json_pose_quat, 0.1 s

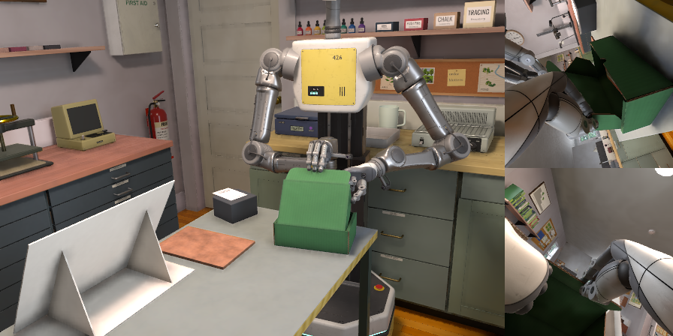R 538 86 212, 86 7 -50, 50 4 87, 0, tips 17 41 134, 25 56 136, 6 56 135, -11 55 132. L 568 191 135, 93 9 -35, -12 99 -7, 0, tips 17 -39 134, 19 -53 135, 7 -48 67, -11 -47 60. Base. Camera 1818 476 637, -86 -42 -30, -42 91 -5
{"right": {"position": [0.538, 0.086, 0.212], "rotation": [0.339, 0.586, 0.637, 0.368], "gripper": 0.000, "thumb": [0.017, 0.041, 0.134], "index": [0.025, 0.056, 0.136], "middle": [0.006, 0.056, 0.135], "ring": [-0.011, 0.055, 0.132]}, "left": {"position": [0.568, 0.191, 0.135], "rotation": [0.571, -0.070, 0.818, 0.004], "gripper": 0.000, "thumb": [0.017, -0.039, 0.134], "index": [0.019, -0.053, 0.135], "middle": [0.007, -0.048, 0.067], "ring": [-0.011, -0.047, 0.060]}, "base": [0.000, 0.000, 0.000]}

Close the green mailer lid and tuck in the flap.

{"right": {"position": [0.541, 0.087, 0.218], "rotation": [0.337, 0.587, 0.638, 0.367], "thumb": [0.018, 0.060, 0.127], "index": [0.022, 0.046, 0.132], "middle": [0.006, 0.051, 0.133], "ring": [-0.011, 0.053, 0.130]}, "left": {"position": [0.567, 0.191, 0.135], "rotation": [0.570, -0.070, 0.818, 0.005], "thumb": [0.017, -0.038, 0.134], "index": [0.019, -0.052, 0.135], "middle": [0.007, -0.048, 0.068]}}
